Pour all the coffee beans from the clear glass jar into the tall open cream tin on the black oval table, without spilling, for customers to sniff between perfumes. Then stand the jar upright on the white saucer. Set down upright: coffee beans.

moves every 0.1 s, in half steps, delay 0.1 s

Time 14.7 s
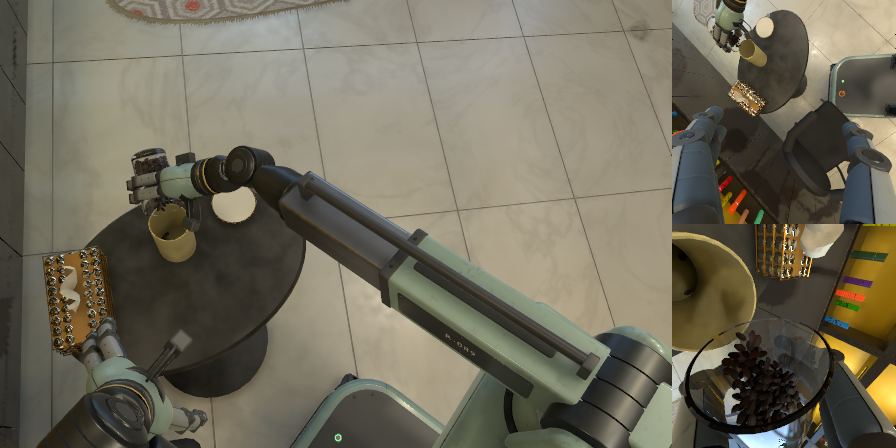C567 R440751360419558503444424466014t500468644i512498644m488500645e508707343 L466682275497594533576523440126t500575645i512426647m488426647e487634242

R501496494512496503500
R501496494510494503500
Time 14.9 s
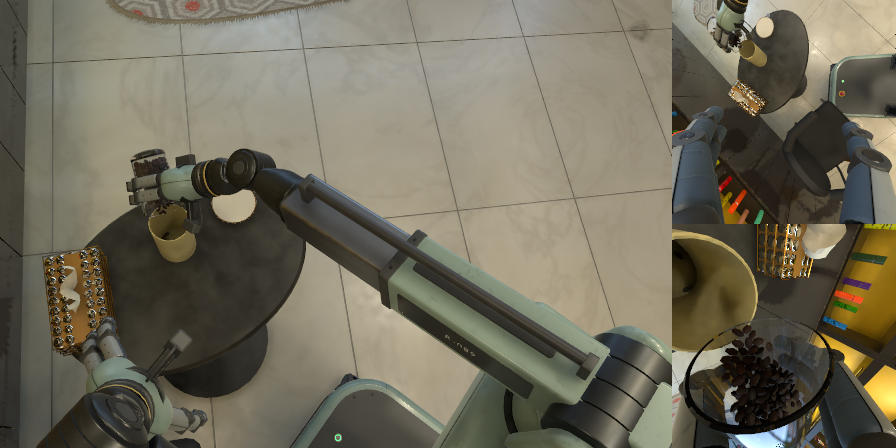C567 R440751360418557504445425463014t500468644i512498644m488500645e509708342 L466682275497594533576523440126t500575645i512426647m488426647e487634242

R501496494509494505500
R501496494509494505500
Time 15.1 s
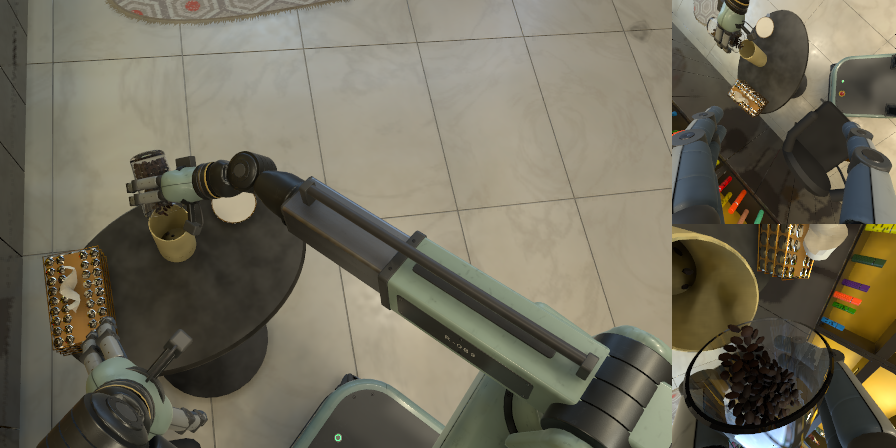C567 R440750359417556505447425460014t500468644i512498644m488500645e509708341 L466682275497594533576523440126t500575645i512426647m488426647e487634242

R501496494511496505500
R501494494512496503500
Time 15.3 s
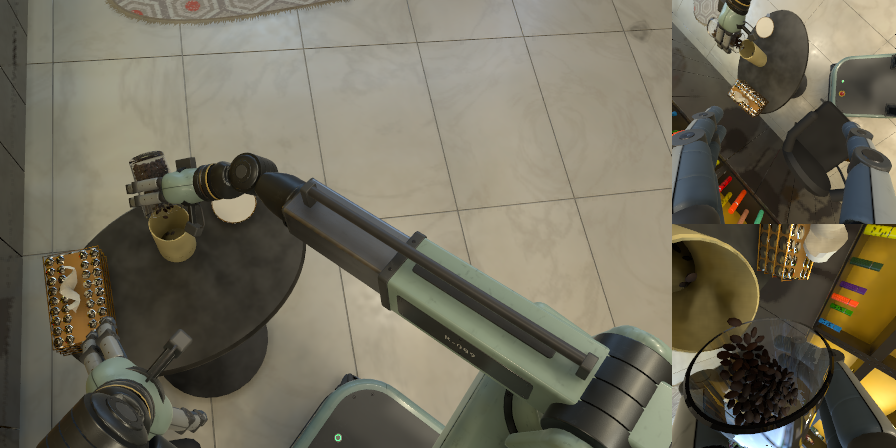C567 R440750359416555505449425457014t500468644i512498644m488500645e510709341 L466682275497594533576523440126t500575645i512426647m488426647e487634242

R501494492512496503500
R501496494510494503500
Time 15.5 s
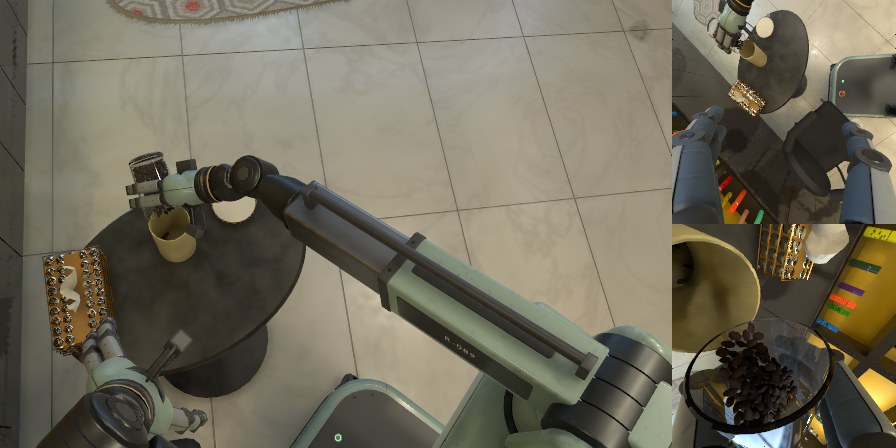C567 R440750358416553506450426454014t500468644i512498644m488500645e510709340 L466682275497594533576523440126t500575645i512426647m488426647e487634242

R501496494509494505500
R501496494509494505500
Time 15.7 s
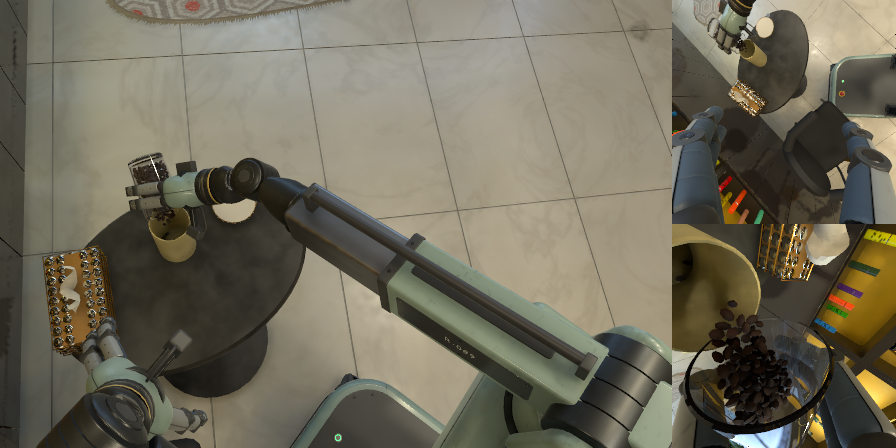C567 R440750358415552506452427451014t500468644i512498644m488500645e510709339 L466682275497594533576523440126t500575645i512426647m488426647e487634242

R501496494509496505500
R501498494509496505500
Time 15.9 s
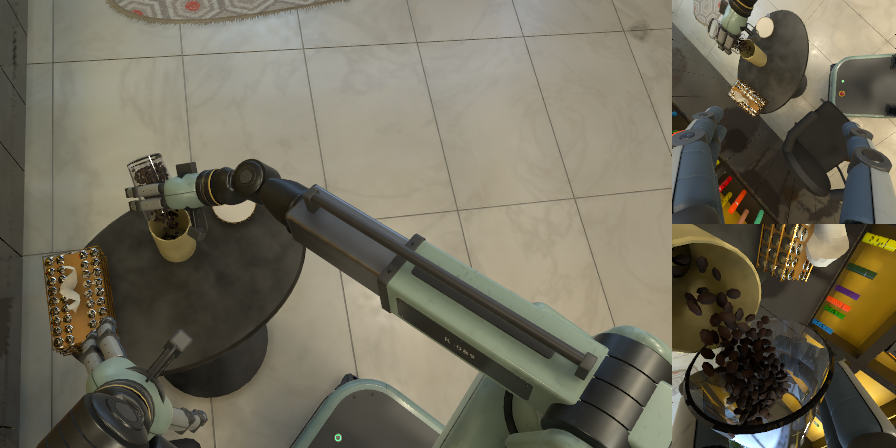C567 R440750357414551506454428449014t500468644i512498644m488500645e511710339 L466682275497594533576523440126t500575645i512426647m488426647e487634242

R501498494509496505500
R503496494511496505500
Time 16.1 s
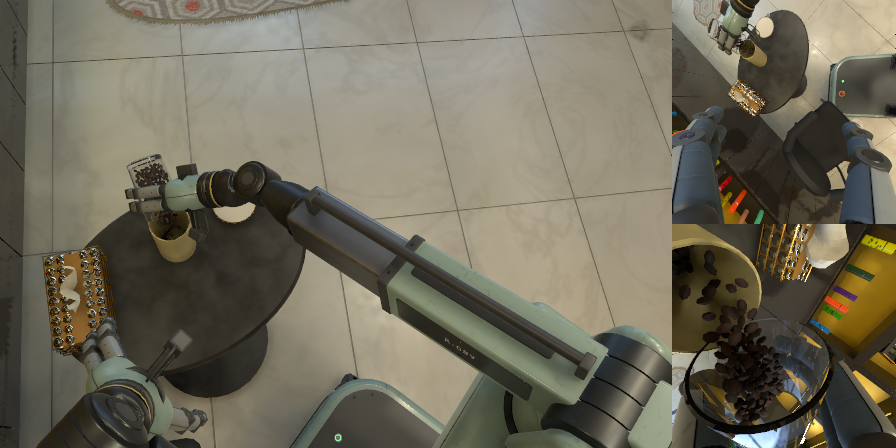C567 R440750357413549506455428446014t500468644i512498644m488500645e511711338 L466682275497594533576523440126t500575645i512426647m488426647e487634242

R503496494511494505500
R503496494511494505500
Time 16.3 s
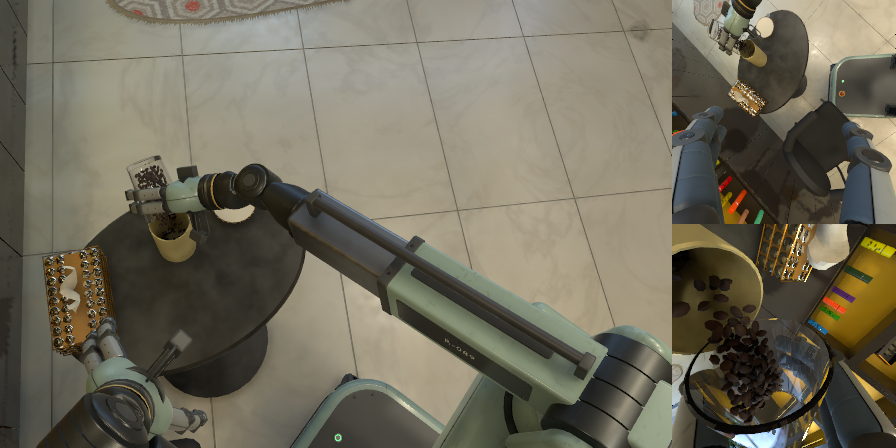C567 R440750356412548507457429444014t500468644i512498644m488500645e512711338 L466682275497594533576523440126t500575645i512426647m488426647e487634242

R501496494509494505500
R501496494509496505500
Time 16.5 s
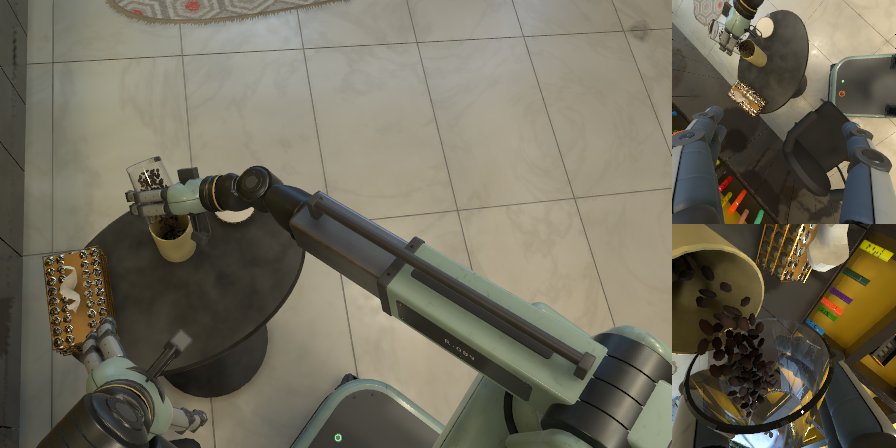C567 R440749356411546506460431441014t500468644i512498644m488500645e513712337 L466682275497594533576523440126t500575645i512426647m488426647e487634242

R503496494509496505500
R503496494511494505500
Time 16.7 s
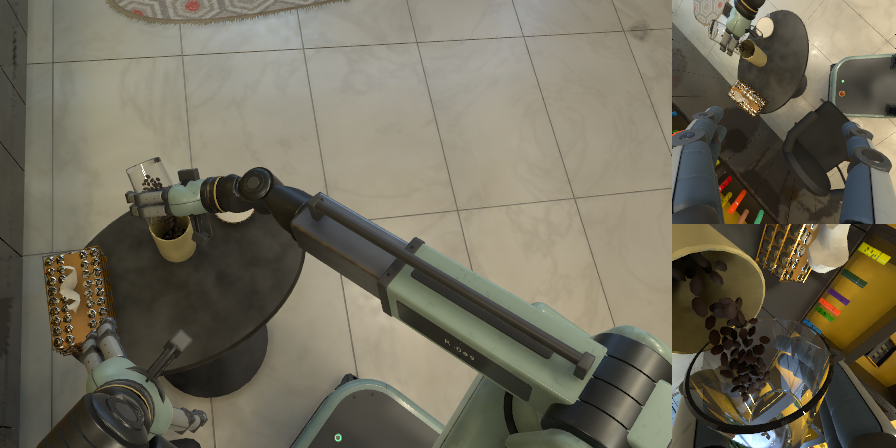C567 R440749356411544506462432438014t500468644i512498644m488500645e513713337 L466682275497594533576523440126t500575645i512426647m488426647e487634242

R503496492511494505500
R503496492511494505500
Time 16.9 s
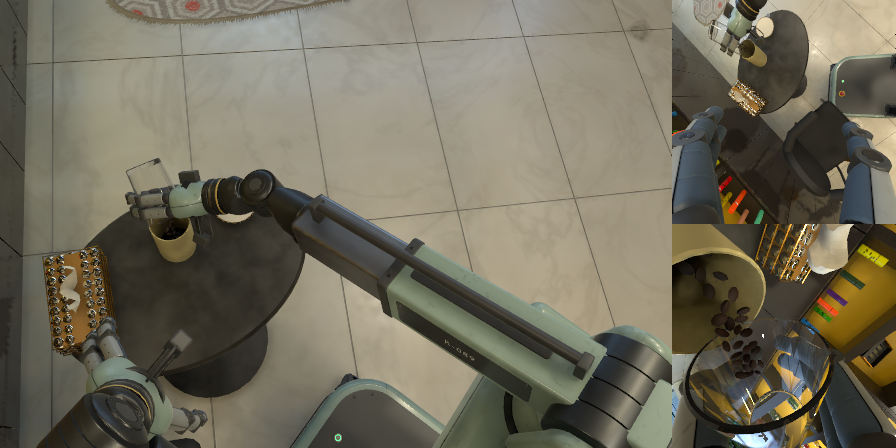C567 R441749355410543507463433436014t500468644i512498644m488500645e514713336 L466682275497594533576523440126t500575645i512426647m488426647e487634242

R503496494511494505500
R501496494509496505500
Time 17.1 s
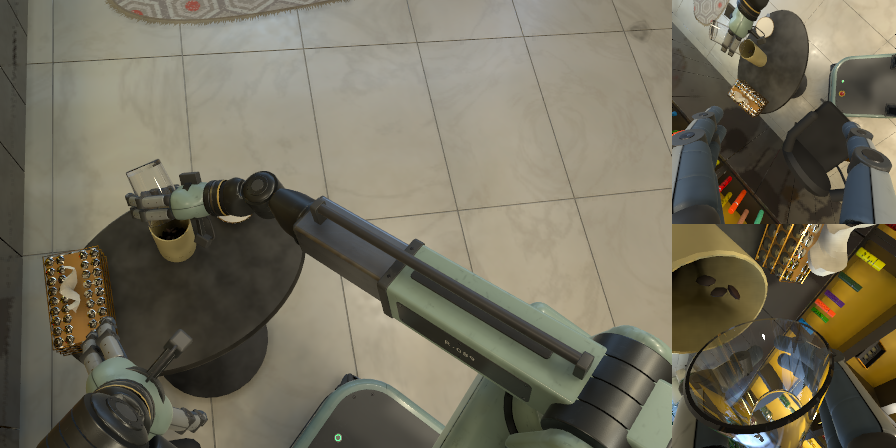C567 R441749354409541506466434433014t500468644i512498644m488500645e514714336 L466682275497594533576523440126t500575645i512426647m488426647e487634242

hold
hold
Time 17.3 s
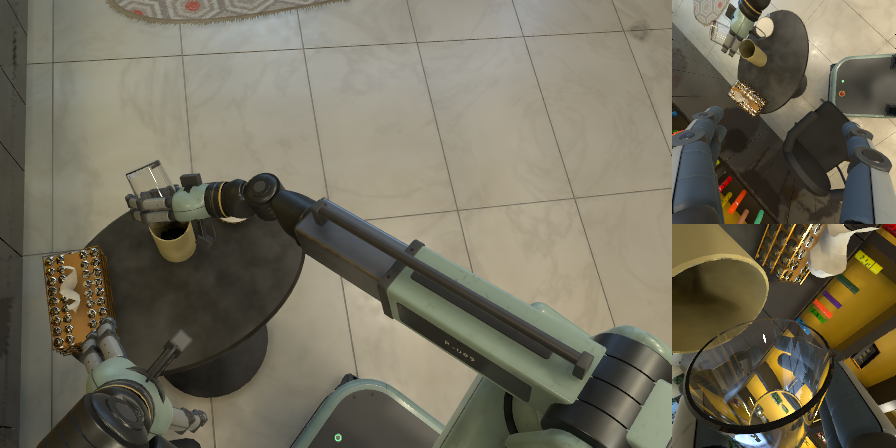C567 R441749354408539506468436430014t500468644i512498644m488500645e515715336 L466682275497594533576523440126t500575645i512426647m488426647e487634242

hold
hold
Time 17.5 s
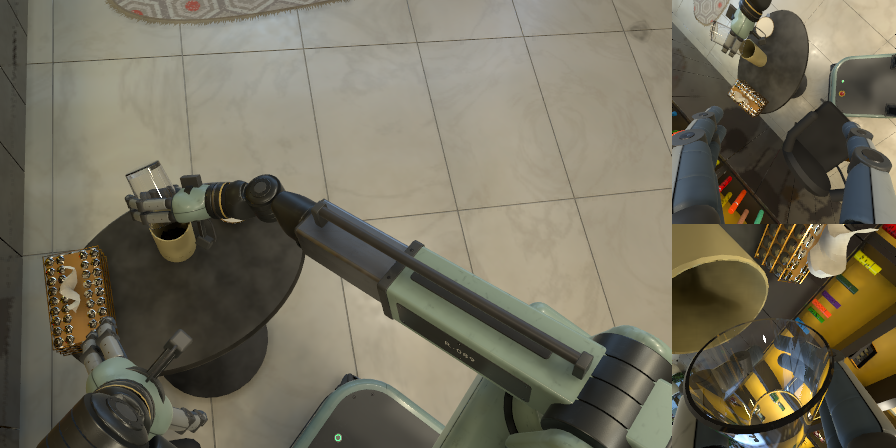C567 R441748354408539506469436430014t500468644i512498644m488500645e515715335 L466682275497594533576523440126t500575645i512426647m488426647e487634242

hold
hold
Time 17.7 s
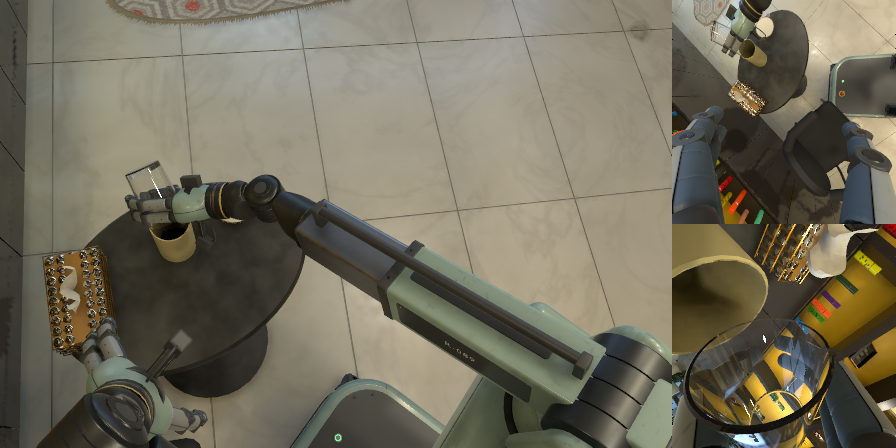C567 R441749354408539506469436430014t500468644i512498644m488500645e515715335 L466682275497594533576523440126t500575645i512426647m488426647e487634242

R500494502498500498500
R499490506493504495500
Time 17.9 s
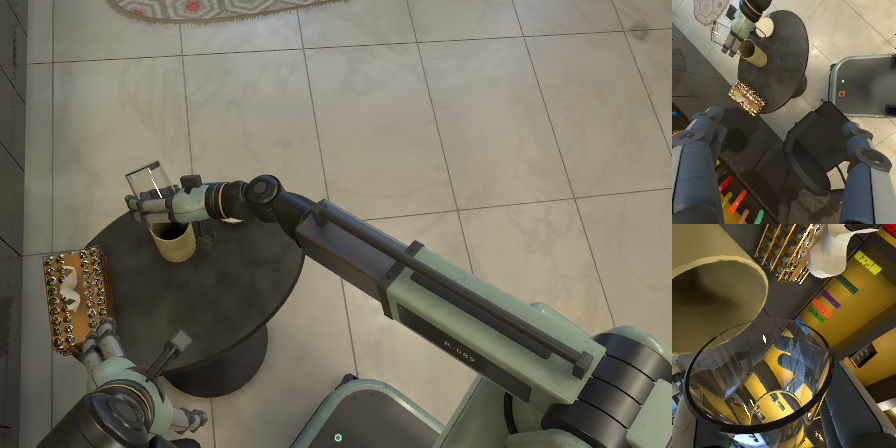C567 R441749354408539506469436430014t500468644i512498644m488500645e515715335 L466682275497594533576523440126t500575645i512426647m488426647e487634242

R497482510485508492500
R496478514479512487500
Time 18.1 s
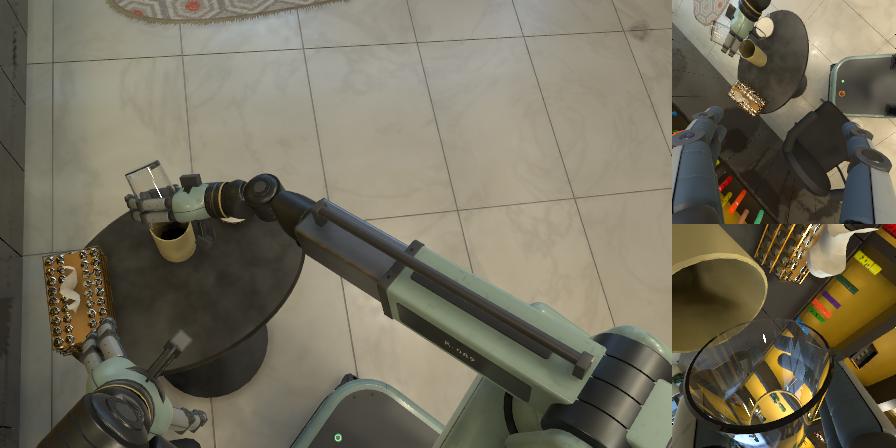C567 R441748354408539506468436431014t500468644i512498644m488500645e515714336 L466682275497594533576523440126t500575645i512426647m488426647e487634242

R498478514472516485500
R502480516466518480500
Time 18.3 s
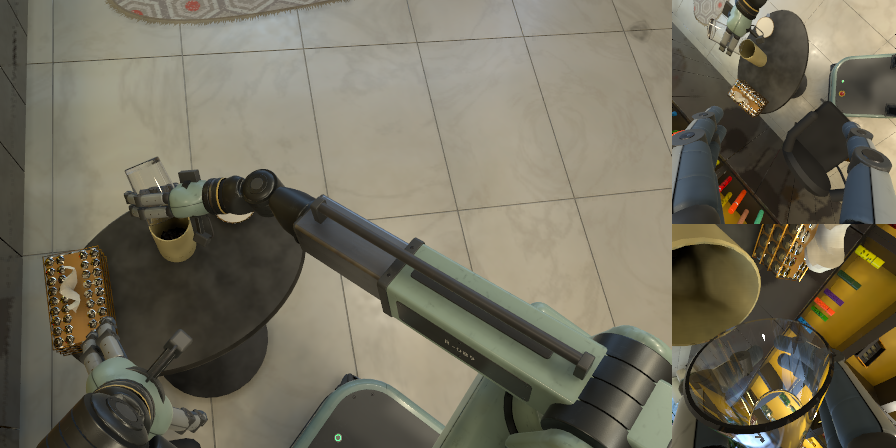C567 R440747355410542507464433435014t500468644i512498644m488500645e514712336 L466682275497594533576523440126t500575645i512426647m488426647e487634242

R506482515462520479500
R510484515460522481500
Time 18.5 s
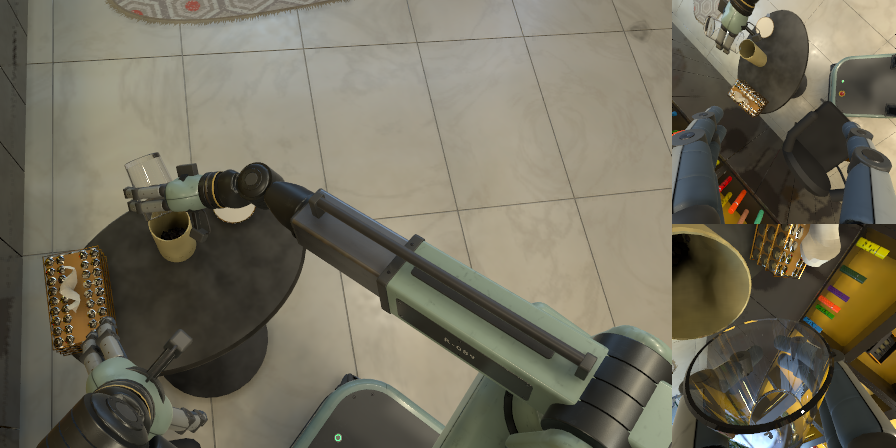C567 R440745356412548507457429444014t500468644i512498644m488500645e512708337 L466682275497594533576523440126t500575645i512426647m488426647e487634242

R514488514458522483500
R516488514458522483500
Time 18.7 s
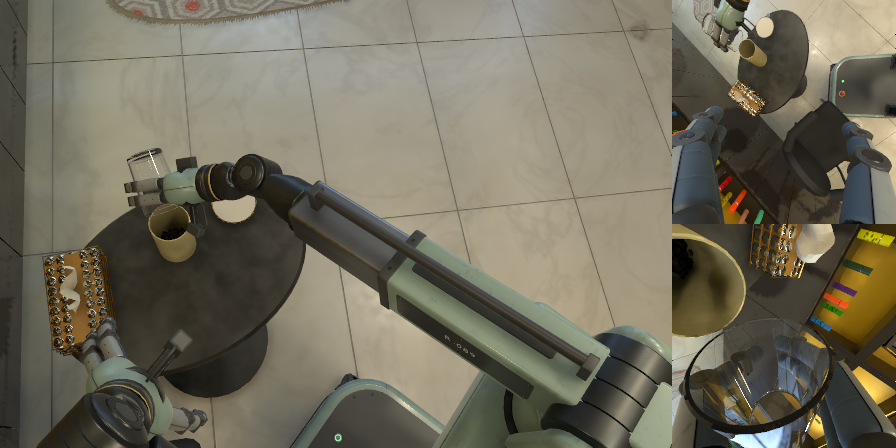C567 R441744358416553506450426455014t500468644i512498644m488500645e511704339 L466682275497594533576523440126t500575645i512426647m488426647e487634242

R517492512457522485500
R519492512457522485500
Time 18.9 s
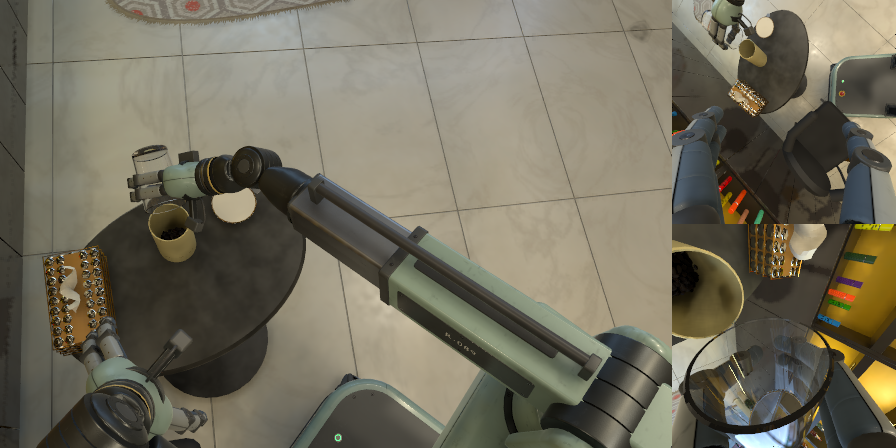C567 R443744359419558504444424467014t500468644i512498644m488500645e511701341 L466682275497594533576523440126t500575645i512426647m488426647e487634242

R519496512457522487500
R521496513455520489500
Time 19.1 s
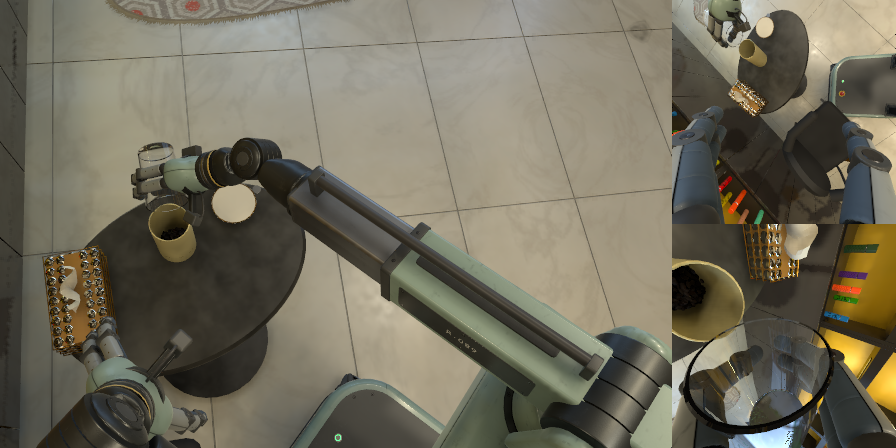C567 R444743360421562502439423481014t500468644i512498644m488500645e510699343 L466682275497594533576523440126t500575645i512426647m488426647e487634242

R521498511455520491500
R521498511457520491500
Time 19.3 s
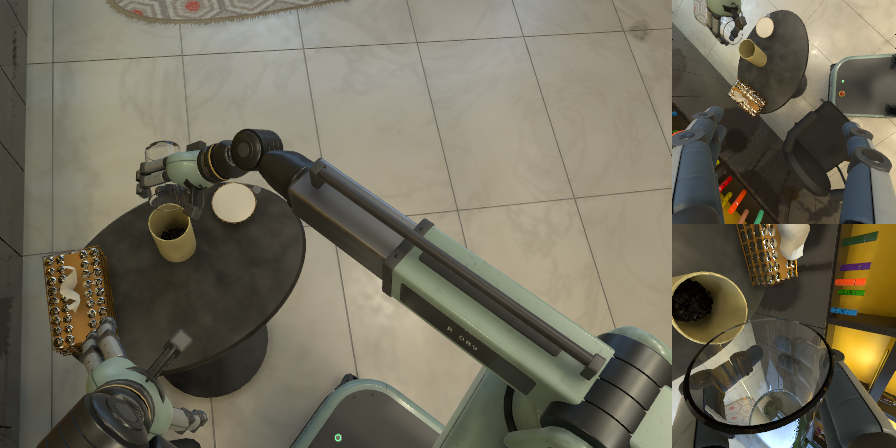C567 R446743361424565499436424495014t500468644i512498644m488500645e511698345 L466682275497594533576523440126t500575645i512426647m488426647e487634242

R523500511457520491500
R523502511457520493500
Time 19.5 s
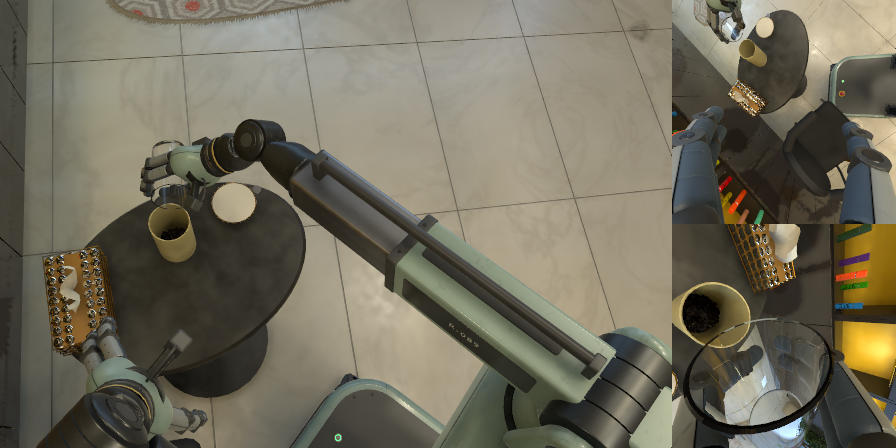C567 R448743361425566495434425508014t500468644i512498644m488500645e511697348 L466682275497594533576523440126t500575645i512426647m488426647e487634242

R525504511456520495500
R525504513456522497500
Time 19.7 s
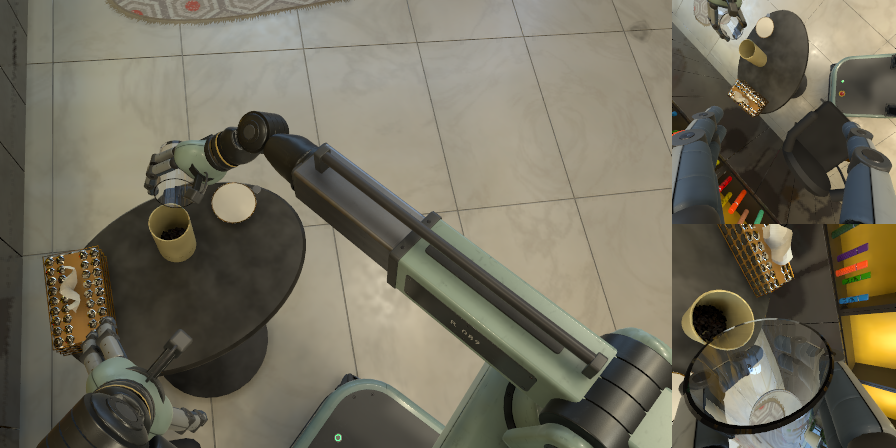C567 R449744362426567491433429521014t500468644i512498644m488500645e512697351 L466682275497594533576523440126t500575645i512426647m488426647e487634242

R525504513454522499500
R525506513454522499500
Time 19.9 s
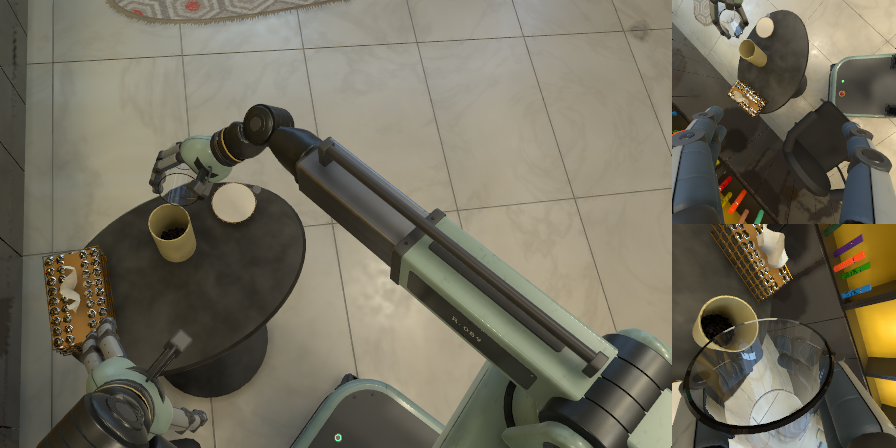C567 R452744363426566487434433534014t500468644i512498644m488500645e514698354 L466682275497594533576523440126t500575645i512426647m488426647e487634242

R525508513456520501500
R527508513455520503500
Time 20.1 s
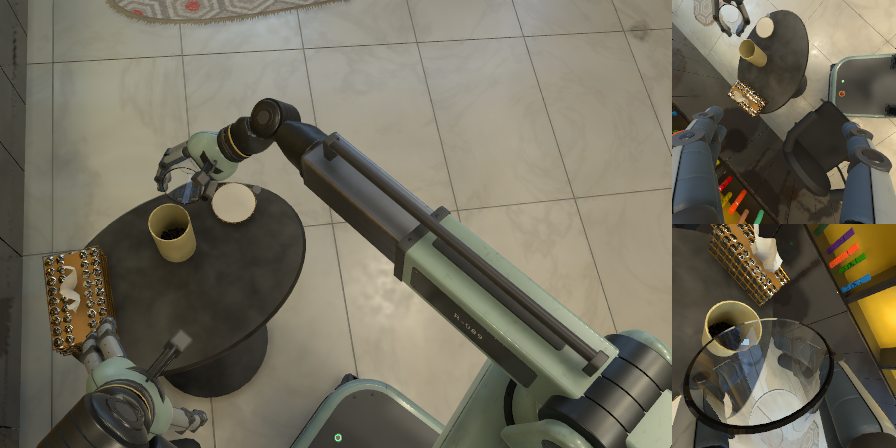C567 R454745364425564482437439548014t500468644i512498644m488500645e516699357 L466682275497594533576523440126t500575645i512426647m488426647e487634242

R527510513455520505500
R529512513455520505500
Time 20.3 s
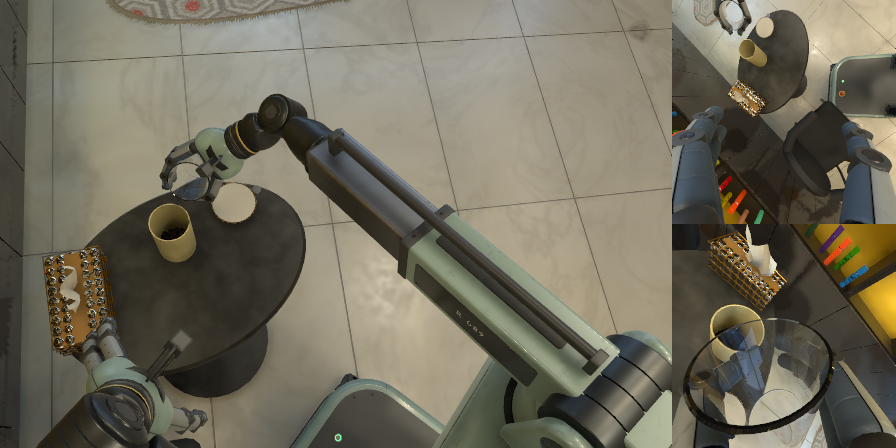C567 R456746365424561479440446559014t500468644i512498644m488500645e518702360 L466682275497594533576523440126t500575645i512426647m488426647e487634242

R528514515457520505500
R528516515457520507500
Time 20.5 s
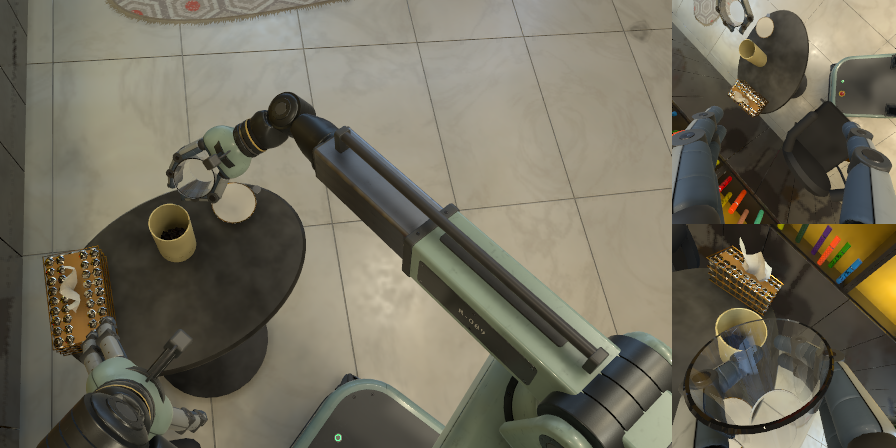C567 R458747366421557475445453569014t500468644i512498644m488500645e521705362 L467682275497594533576523440126t500575645i512426647m488426647e487634242

R528518515457520509500
R528520515456522511500
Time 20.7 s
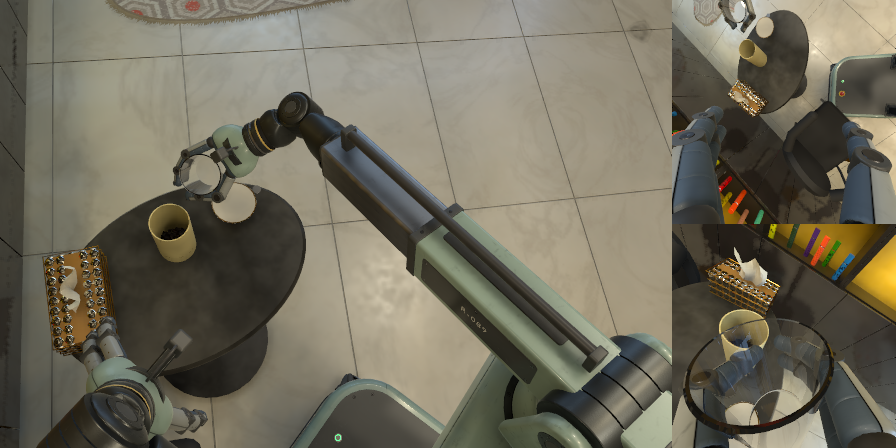C567 R460748367419552473450462577014t500468644i512498644m488500645e524708365 L467682275497594533576523440126t500575645i512426647m488426647e487634242

R528524515456522511500
R528528515458522513500
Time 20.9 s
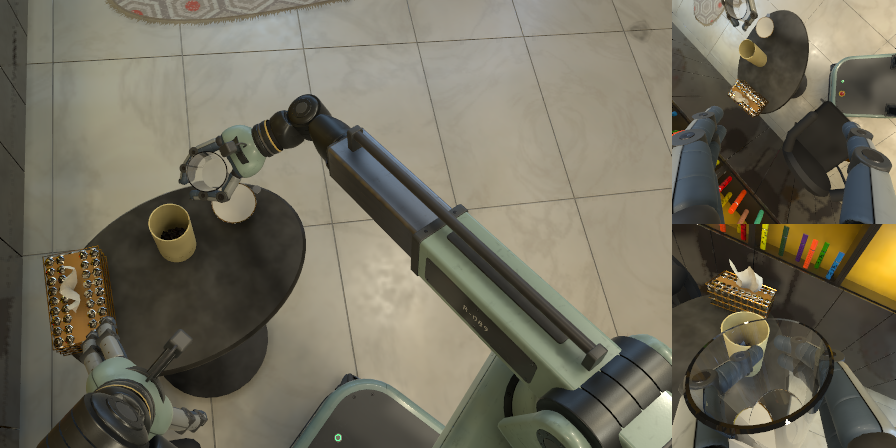C567 R462750369416546472456471585014t500468644i512498644m488500645e527713367 L467682275497594533576523440126t500575645i512426647m488426647e487634242

R526534515458520515500
R526540515460520515500
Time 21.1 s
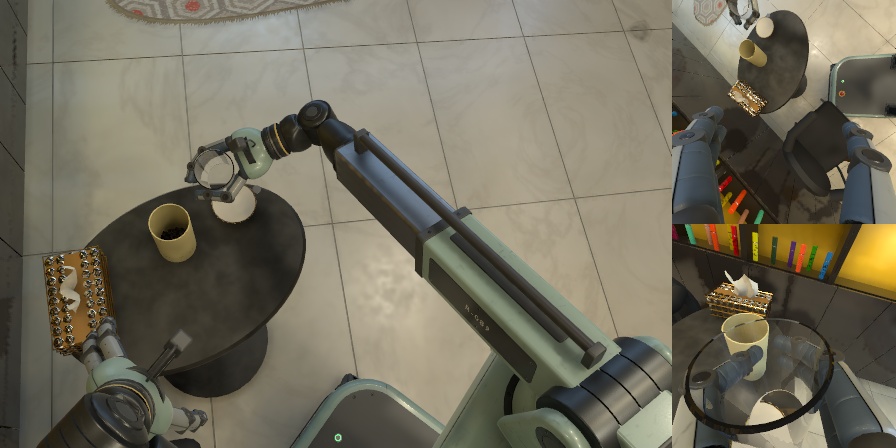C567 R465752370412539472462480590014t500468644i512498644m488500645e531718368 L467682275497594533576523440126t500575645i512426647m488426647e487634242

R523548513466516514500
R521554511473514511500
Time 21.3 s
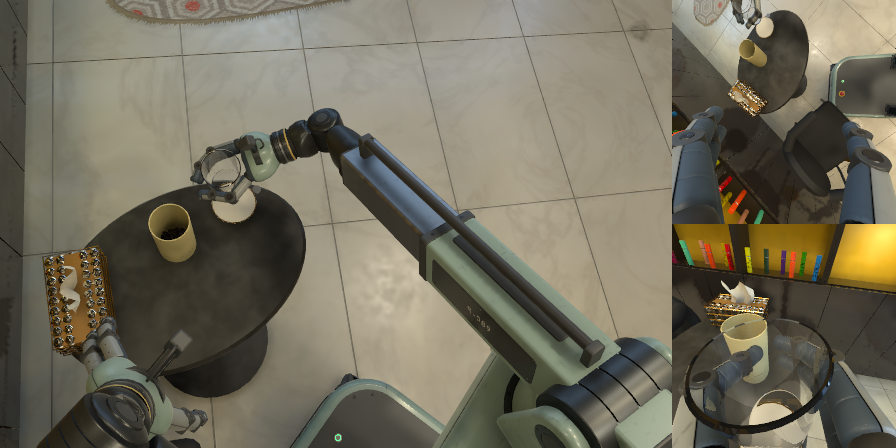C567 R467755371409532473468490594014t500468644i512498644m488500645e534725369 L467682275497594533576523440126t500575645i512426647m488426647e487634242

R513552508
R508542503
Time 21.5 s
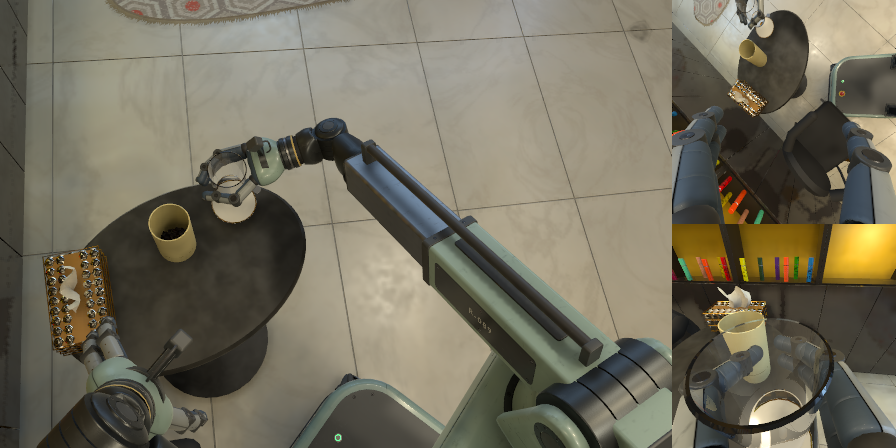C567 R468759373407526475473497596014t500468644i512498644m488500645e537732369 L467682275497594533576523440126t500575645i512426647m488426647e487634242

R502524500
hold
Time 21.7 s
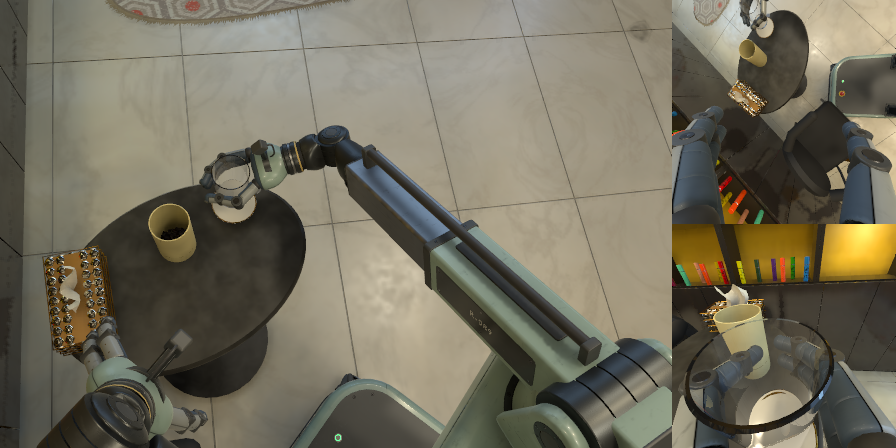C567 R469763373406524475475500597014t500468644i512498644m488500645e538736369 L467682275497594533576523440126t500575645i512426647m488426647e487634242

hold
hold
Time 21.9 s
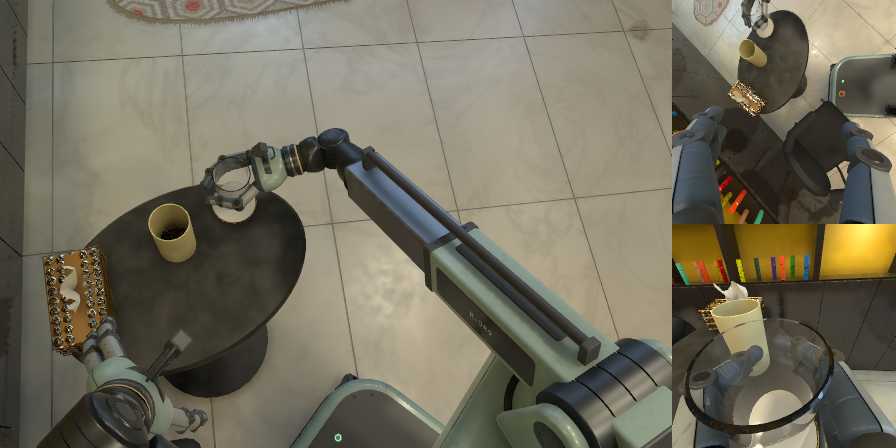C567 R469765373406524475475500597014t500468644i512498644m488500645e538738369 L467682275497594533576523440126t500575645i512426647m488426647e487634242

R500504498
R500510498
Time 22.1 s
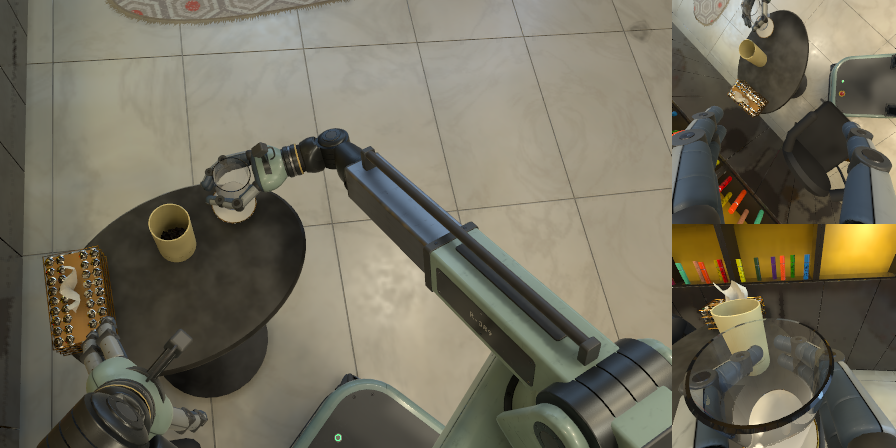C567 R469765373406524475475500597014t500468644i512498644m488500645e538738369 L467682275497594533576523440126t500575645i512426647m488426647e487634242

R500520498498502498500
R500528498
